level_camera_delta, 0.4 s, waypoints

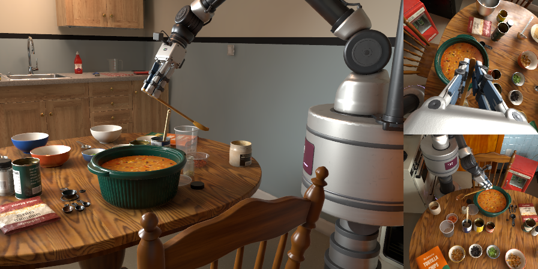R -153 147 1178, -44 83 -34, -61 0 79, 15. Camera 483, 0 24 97, 100 -2 0

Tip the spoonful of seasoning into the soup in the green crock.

R430497432499500502485
